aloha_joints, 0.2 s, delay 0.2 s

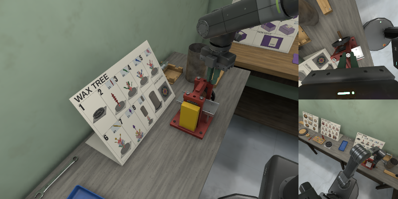R joints 23 29 92 0 59 -95, 444 -235 182, 0 0 -100, -95 31 0, 12. Torso joints 454. Camera 327 355 626, 42 -59 -69, -84 -54 -5
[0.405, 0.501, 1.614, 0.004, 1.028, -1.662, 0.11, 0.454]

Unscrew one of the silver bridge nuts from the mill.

[0.404, 0.499, 1.617, 0.000, 1.026, -2.613, 0.06, 0.454]
